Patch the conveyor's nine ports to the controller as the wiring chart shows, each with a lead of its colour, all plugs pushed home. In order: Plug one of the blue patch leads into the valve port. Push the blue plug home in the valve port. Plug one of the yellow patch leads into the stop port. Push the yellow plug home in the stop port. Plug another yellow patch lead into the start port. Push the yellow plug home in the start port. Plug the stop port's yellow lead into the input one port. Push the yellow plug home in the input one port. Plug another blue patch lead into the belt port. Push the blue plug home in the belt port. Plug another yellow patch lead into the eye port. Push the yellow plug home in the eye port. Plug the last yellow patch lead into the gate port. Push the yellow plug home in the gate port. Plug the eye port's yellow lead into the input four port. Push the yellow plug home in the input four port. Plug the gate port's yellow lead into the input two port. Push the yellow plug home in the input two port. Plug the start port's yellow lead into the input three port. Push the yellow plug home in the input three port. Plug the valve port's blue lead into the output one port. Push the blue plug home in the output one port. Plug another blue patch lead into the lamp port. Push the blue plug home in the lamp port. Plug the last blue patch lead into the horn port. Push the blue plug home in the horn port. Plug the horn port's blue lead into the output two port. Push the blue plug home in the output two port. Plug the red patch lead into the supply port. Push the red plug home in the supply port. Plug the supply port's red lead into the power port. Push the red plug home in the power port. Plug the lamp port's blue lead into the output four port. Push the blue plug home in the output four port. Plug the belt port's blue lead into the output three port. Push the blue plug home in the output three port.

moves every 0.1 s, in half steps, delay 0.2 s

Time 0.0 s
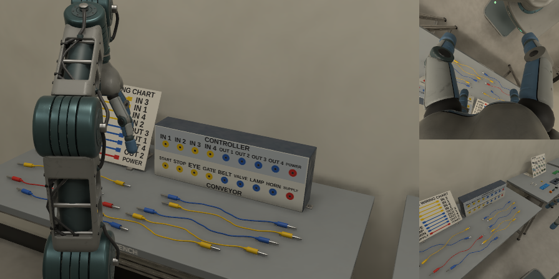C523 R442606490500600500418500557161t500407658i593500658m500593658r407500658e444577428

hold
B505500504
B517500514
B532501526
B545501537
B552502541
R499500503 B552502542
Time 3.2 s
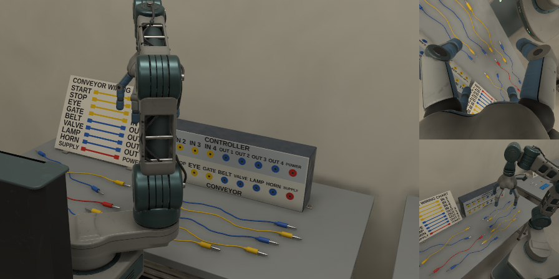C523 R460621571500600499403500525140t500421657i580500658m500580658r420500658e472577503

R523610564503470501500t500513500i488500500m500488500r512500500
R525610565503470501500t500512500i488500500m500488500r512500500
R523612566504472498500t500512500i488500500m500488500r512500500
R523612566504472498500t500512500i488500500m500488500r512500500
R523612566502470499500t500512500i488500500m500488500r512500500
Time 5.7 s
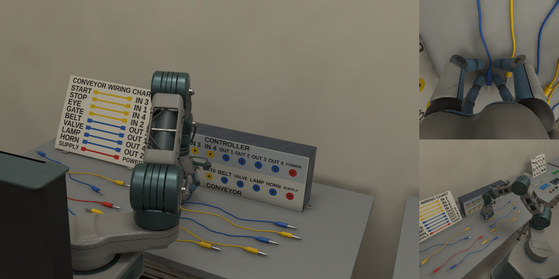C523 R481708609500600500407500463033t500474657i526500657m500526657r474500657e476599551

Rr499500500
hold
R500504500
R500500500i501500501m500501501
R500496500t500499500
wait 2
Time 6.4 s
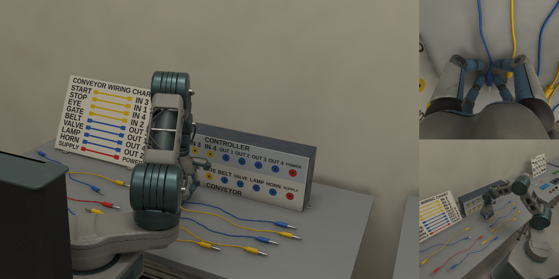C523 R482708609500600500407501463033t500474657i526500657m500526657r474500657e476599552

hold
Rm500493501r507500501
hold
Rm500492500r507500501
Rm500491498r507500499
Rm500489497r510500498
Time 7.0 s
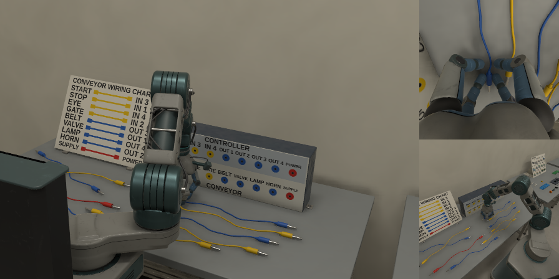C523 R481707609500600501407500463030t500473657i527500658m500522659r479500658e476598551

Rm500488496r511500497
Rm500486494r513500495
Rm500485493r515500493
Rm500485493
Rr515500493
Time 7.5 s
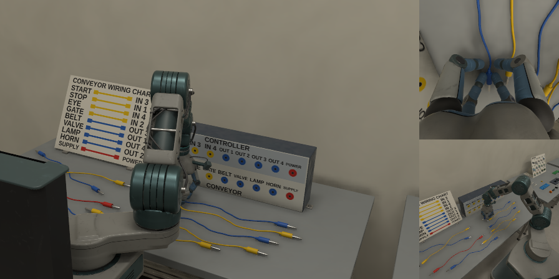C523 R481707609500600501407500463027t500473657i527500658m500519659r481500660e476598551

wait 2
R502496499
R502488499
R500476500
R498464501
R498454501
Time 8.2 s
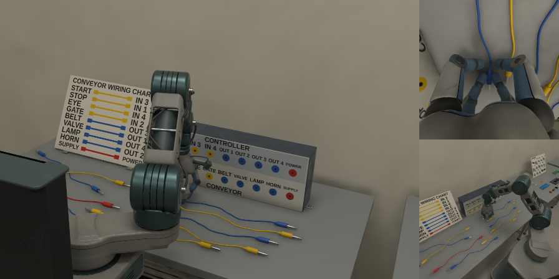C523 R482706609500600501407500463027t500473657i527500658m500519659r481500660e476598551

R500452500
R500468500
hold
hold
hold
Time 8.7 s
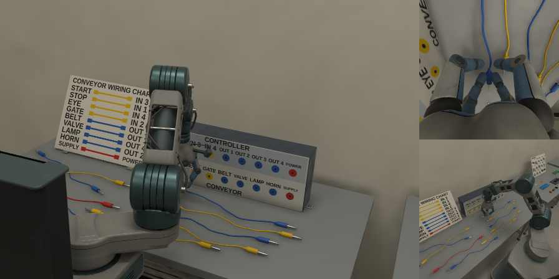C523 R481696609500600501407501463027t500473657i527500658m500519659r481500659e476594547

R527482482
R551468466500502500500
R555470462500514500500
R545482472498526501500
R535490485498540501500
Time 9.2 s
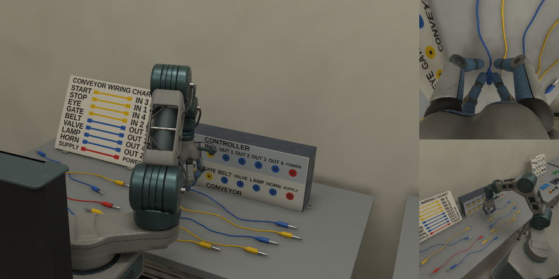C523 R487693605500600501407501464027t500473657i527500658m500519659r481500660e478592543

R533494486500552500500
R535496485500562500500e514500487
R537496484500570500500e516504487
R541498485500574500500
R542498487500574500500
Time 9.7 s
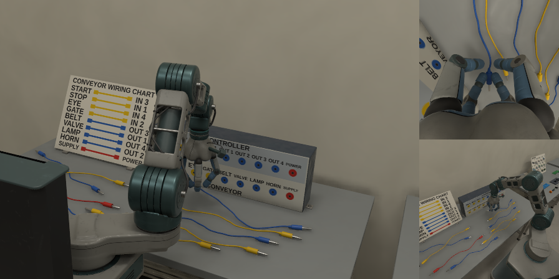C523 R497690600500600500400500503027t500473657i527500658m500519659r481500659e482590538

R542500487500574500500
R541500489500574500500
R540502492500570500500
R538504497500564500500
R532506499500556500500
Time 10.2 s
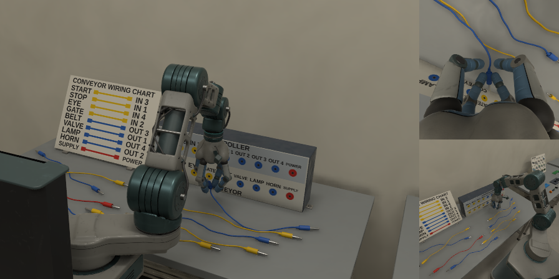C523 R508689596500600500424500565027t500473657i527500658m500519659r481500659e486590536

R528506504500548500500
R533510512500532500500
R539516520500518500500
R534520529500508500500
R525518533
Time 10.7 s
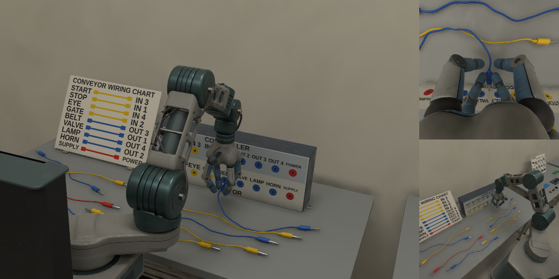C523 R517691597500600500463500593027t500473657i527500658m500519659r481500659e490592539

R514512522
hold
hold
hold
hold
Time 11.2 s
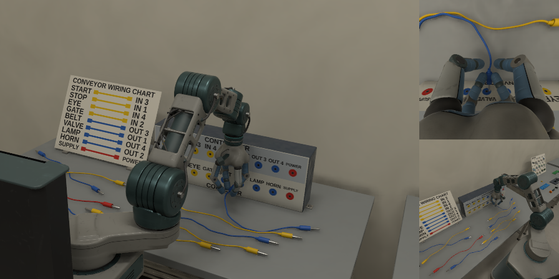C523 R523695603500600500466500594027t500473657i527500658m500519659r481500659e494597545

R506508500500502500500
R513514499
R512510503500502500500
R508502508
R505500511
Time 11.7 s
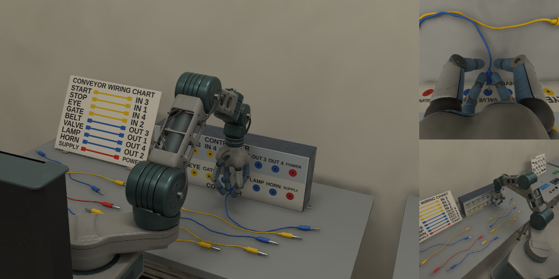C523 R524696603500600500467500594027t500473657i527500658m500519659r481500659e494598545

R505500511
R505500511
R505500507
R506500508
R505500511
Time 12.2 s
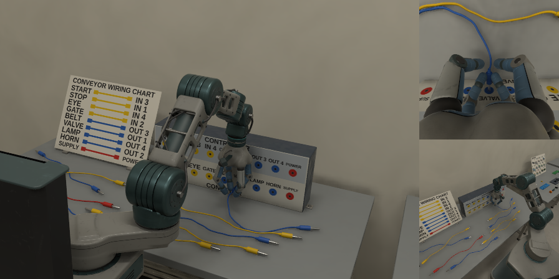C523 R525696605500600500467500594027t500473657i527500658m500519659r481500659e495600548

R505500511
R505500513
hold
hold
hold
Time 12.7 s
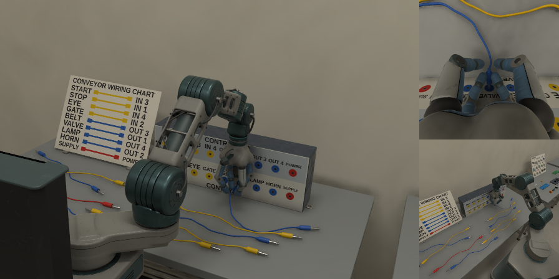C523 R527697607500600500467500594027t500473657i527500658m500519659r481500659e496601550

R501500502m500498499r502500499
R500500500501500497500m500499500r501500500e499502492
R498506494514500492500t500499500i501500500m500501500r499500500
R495512489529498486500t500496500i504500500m500502499r498500499
R495512489534498483500t500496500m500504499r496500499
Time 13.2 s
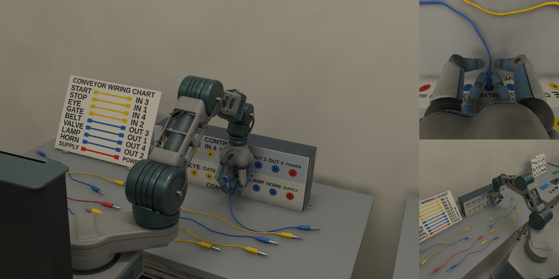C523 R527697607502600502467499595028t500473657i527500658m500520660r480500660e495600547

R496510495533498486500t500499500i501500500
R497504499522498491500t500502500
R499500498
Rm500504500r496500500
Ri499500500m500506499r494500499
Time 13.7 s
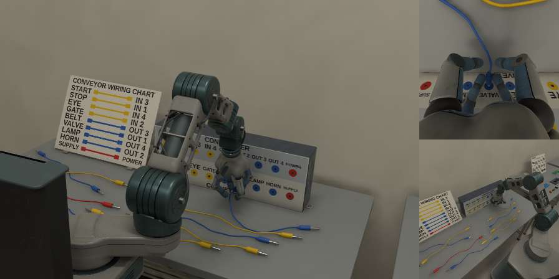C523 R526699607513596526465480591034t500471657i530500658m500524659r476500659e493595536

Rt500506500i493500499m500492498r509500498
R500502500t500512500i487500500m500492499r508500499
R500502500499502503500t500512500i487500499m500489499r507500499
R500502500t500501499i497500498m500496498r505500498
Rt500509494i484500491m500480490r522500490
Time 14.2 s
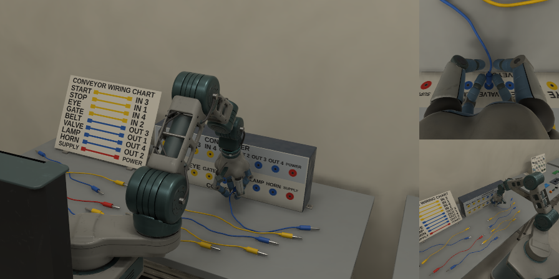C523 R526699607513596527465479591025t500478658i523500658m500522658r478500658e493595536

R501502502t500518490i472500483m500467481r535500481
R501502502t500523486i465500475m500459472r543500471
R502500506t500519488i468500476m500459471r543500469
R504500509i470500477
R505500513i470500478m500460472r542500470
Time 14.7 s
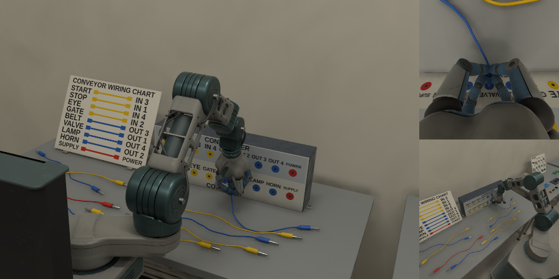C523 R526699607512596526466479592010t500489653i512500654m500518657r481500658e493595536

R506500515t500517489i471500478r541500471
R507500517i471500479m500461473
R510502518
R510502518
Ri472500479r540500472
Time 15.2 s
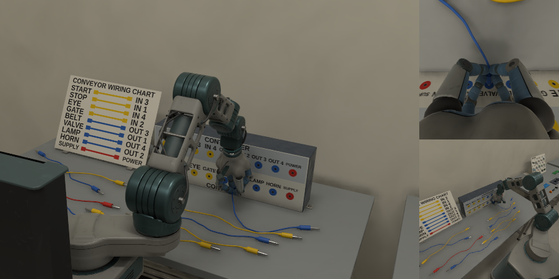C523 R527699608512596525466480592010t500489653i511500654m500518657r481500658e493596538

Rm500462473
hold
R505502513i472500480
hold
R506502515
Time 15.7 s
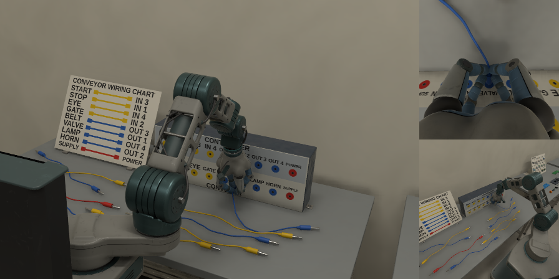C523 R527699608512596526466480592010t500489653i511500654m500518657r481500658e494596538

R508502518
R509502520
R509502522t500516490
hold
hold
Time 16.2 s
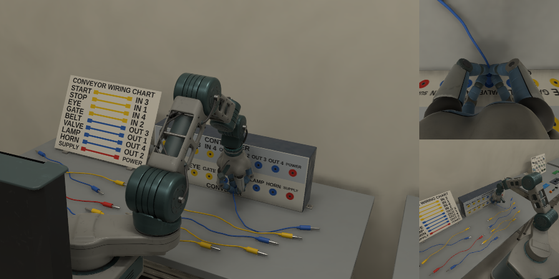C523 R528699610512596525466480592010t500489653i511500654m500518657r481500658e494597539

Rm500462474
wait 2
R509502516
R510502518
Rr540500473
hold
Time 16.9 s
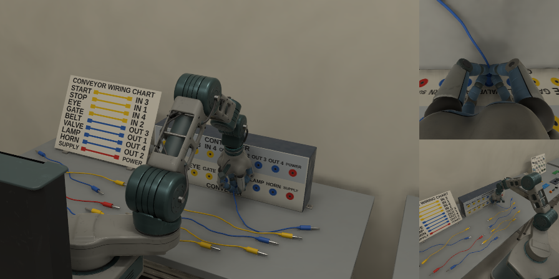C523 R528699610512596525466480592010t500489653i511500654m500518657r481500658e494597540

hold
R504502509t500514491i476500483m500466477r536500476
R498500496t500503498i490500494m500481489r520500488
R491492478t500489503i508500502m500501498r500500497
R480480457t500485504i515500504m500508500r493500499
R467462431t500484504i516500504m500509500r494500499
R461450427500496500500t500492502i511500502m500507501
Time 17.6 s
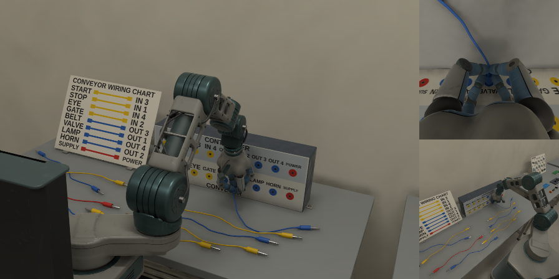C523 R528698609512596527466479591013t500487654i513500654m500519657r479500658e493595538

R459462448496484502500t500498500i504500500
R458478472493470503500t500501500i499500500
R451490488491456504500i499500500
R446494495490444502500i499500500r501500500
R437498500487434501500
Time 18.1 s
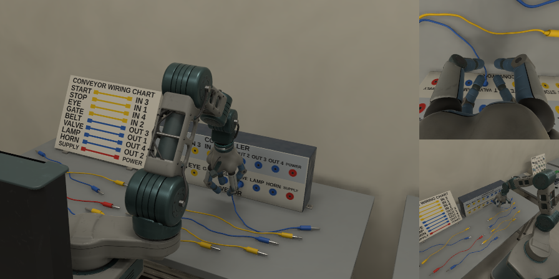C523 R518689595509596526456481588035t500473657i527500657m500527657r473500657e487586523

R431504507485428500500e492510523
R425506512484422498500e488516529
R423506513486420497500e482510536
R423508513487422495500e476506541
R426508514488426492500e471506538
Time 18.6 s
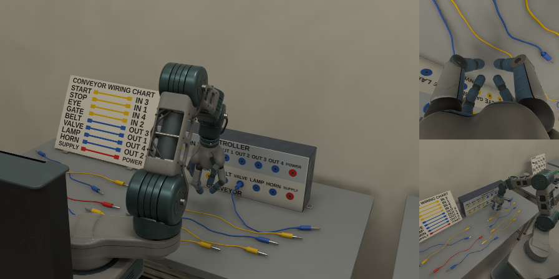C523 R500689595496599515413489548034t500474658i527500658m500527657r474500657e485587526

R433506511490432491500
R443506509492440492500
R452506509495452493500
R462504507495462493500
R477500503498478494500
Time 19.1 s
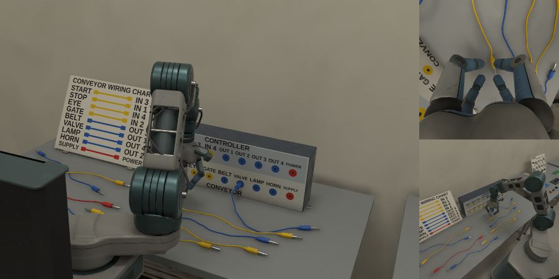C523 R482691598497600502401497485034t500474658i527500658m500527657r474500657e478589535

R492500501499492498500
hold
hold
R520526490
R535552481
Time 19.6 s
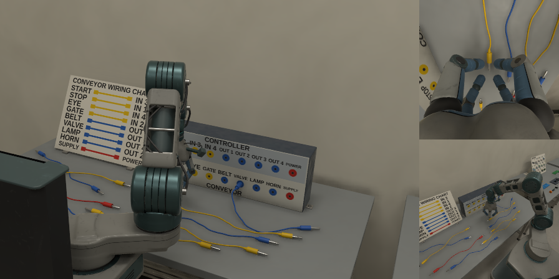C523 R477691599500600500405500467034t500474658i527500658m500527657r474500657e474589538

R538562482500500500500
R525556487
R512544493
R505534496
R502518499
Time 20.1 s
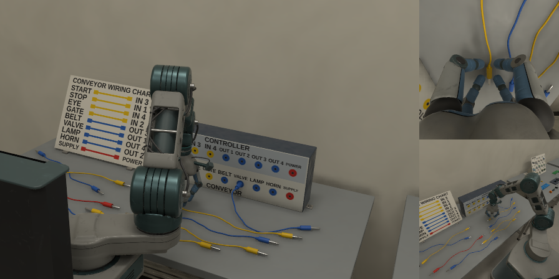C523 R483703596500600499406500467034t500474658i527500658m500527657r474500657e477592540

R500506500
hold
hold
Rm500493501r507500501
hold
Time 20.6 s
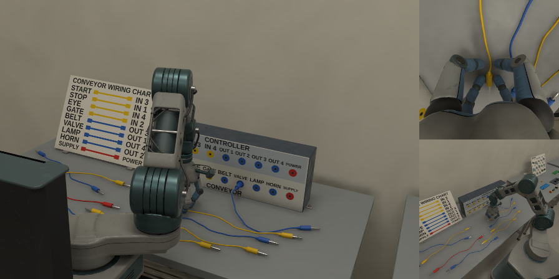C523 R484708595500600500405500467034t500474658i527500658m500527657r474500657e478594542

Rm500493501r507500501
Rm500491499r507500499
Rm500491498r510500498
Rm500489497r511500497
Rm500487495r513500495
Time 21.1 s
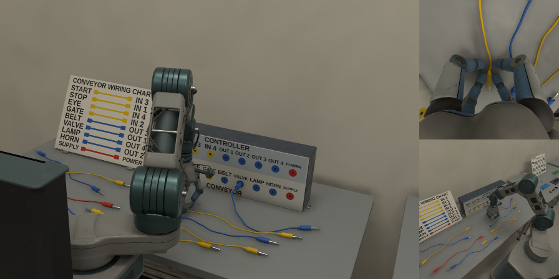C523 R484707595500600500406500467028t500474658i527500658m500521659r480500659e478594542

Rm500485493r515500493
Rm500485493
hold
hold
R500496500
R500488500
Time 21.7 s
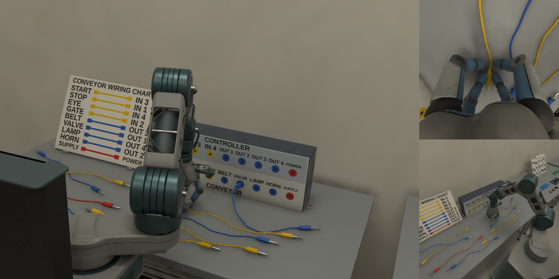C523 R484707595500600500406500467027t500474658i527500658m500520660r482500659e478594542

R500476500
R500464500
R500454500
R500452500
R500468500
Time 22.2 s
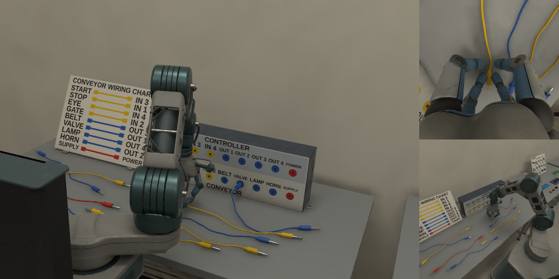C523 R484701595500600500405500467027t500474658i527500658m500520660r482500659e478592540

hold
hold
hold
R481482523
R465466545500502500500
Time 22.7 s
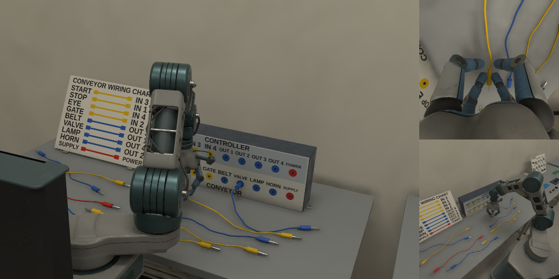C523 R484696595500600500405500467027t500474658i527500658m500520660r482500659e477589537

R463468546500512500500
R476482532500526500500
R485492521500542500500e494508511
R486496519500554500500
R485496517500562500500
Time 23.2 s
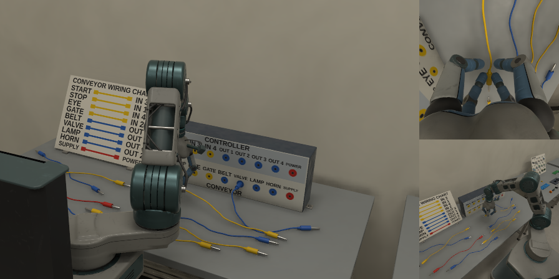C523 R477690604500600500402500480027t500474658i527500658m500520660r482500659e474589541

R485496521500568500500
R483498522500572500500
R485500521500574500500
R488502523500574500500
R489502524500572500500
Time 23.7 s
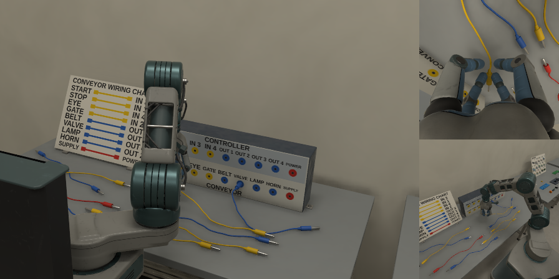C523 R473689609500600500408500540027t500474658i527500658m500520660r482500659e472590545

R492504523500568500500
R495504519500562500500
R496504517503552501500e501512513
R499506518502542499500
R503512527500530500500
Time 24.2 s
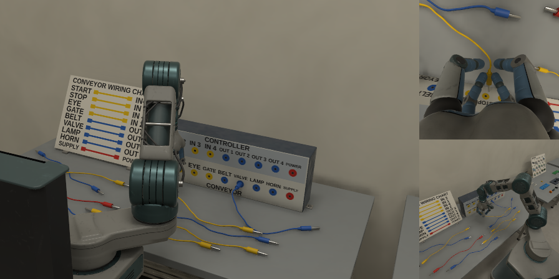C523 R471690615500600499448500586027t500474658i527500658m500520660r482500659e471592551

R506518539500518500500
R510522544
R514520538
R509512522
R503504507
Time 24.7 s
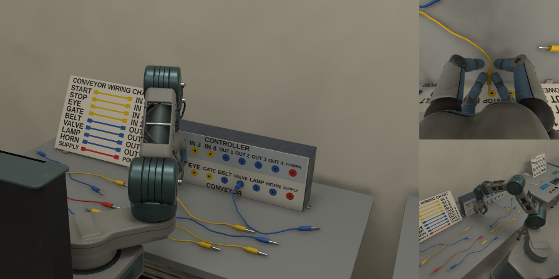C523 R472694624500600500466500594027t500474658i527500658m500520660r482500659e471597558

hold
hold
R495506504500498500500
R492510508500496500500
R494508511
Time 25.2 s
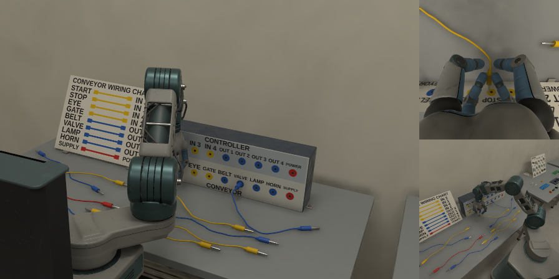C523 R473695626500600500466500594027t500474658i527500658m500520660r482500659e471599561

R501502513
R506500510
R506500510
R504500509
R504500509
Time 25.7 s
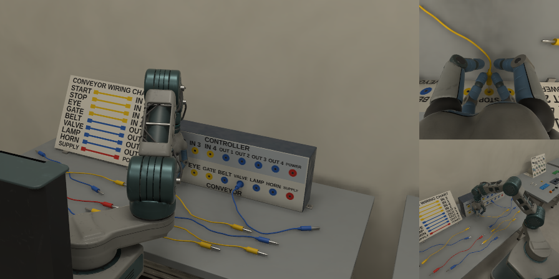C523 R473697628500600500464500593027t500474658i527500658m500520660r482500659e470600563

R504500509
R506498510
R507498512
R508500514
hold
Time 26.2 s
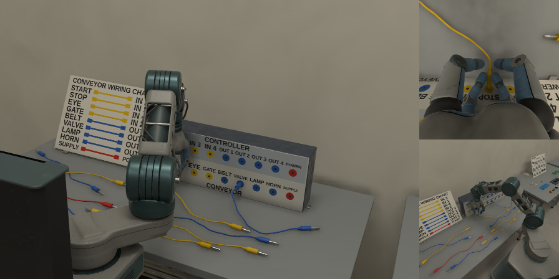C523 R474697631500600500464500593027t500474658i527500658m500520660r482500659e471602565

hold
R502500506
hold
Rm500497498r502500498
R501500502m500499500r501500500
R500500500502500499500t500499500i501500500m500501500r499500500
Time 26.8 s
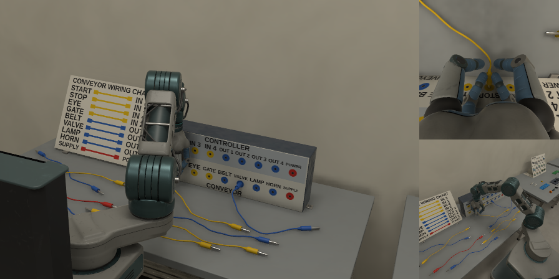C523 R475697632500600500464500593027t500474658i527500658m500520660r482500659e471602566

R496508495515502494500t500496500i504500500m500503500r498500500
R492514492528502488500t500495500i505500500m500504499r496500499
R494514492534502483500t500499500i501500500
R498508496532504484500r498500500
R499502498521502489500t500502500i498500500m500501500r499500500
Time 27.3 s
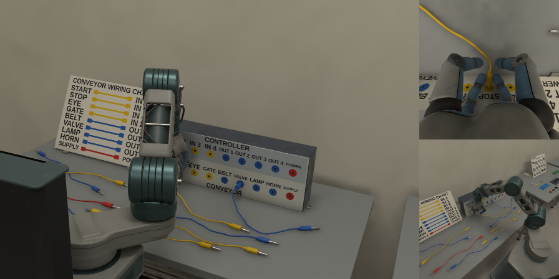C523 R474699631506599514465489593036t500469658i530500658m500524659r477500659e470599561

Rm500503500r497500500
R500500500m500505499r494500499
Rm500504499r495500499
Rt500506500i494500500m500491499r508500499
Rt500512500i488500500m500486499r513500499
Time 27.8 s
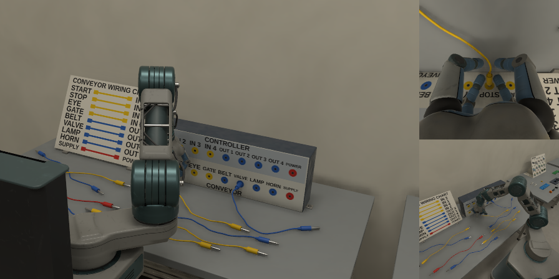C523 R474699631513596526465479591038t500471658i528500658m500528659r473500658e467596555

R497502499t500513500i488500500r512500499
R497502499t500506500i494500500m500499499r501500499
R498502501t500501499i498500499m500494498r505500498
Rt500504498i493500497m500488496r512500496
R501500502501500502500t500508496i487500494m500482493r518500493
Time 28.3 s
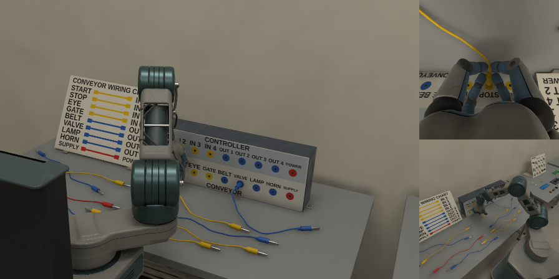C523 R474699631513596526465479591019t500484658i518500658m500522659r478500659e467596555

R502500506t500513494i480500489m500475487r526500487
R504500509t500511494i481500489m500474486r526500486
R505500513t500506497i488500493m500480490r521500490
R507500517500500500500r520500490
R510500518i489500494m500481490
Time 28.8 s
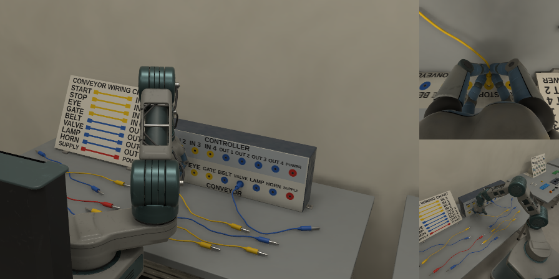C523 R474699632512596526465479591011t500489655i513500656m500519659r480500659e467597555

R510500520
R508500518
Ri488500494
hold
Rm500480490
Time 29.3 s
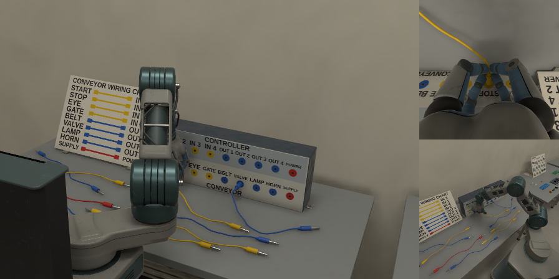C523 R475699633512596526465480592012t500488655i514500656m500519659r480500659e467597557

R505500511
R506500515
R507500517
R510500518
R510500520m500481490
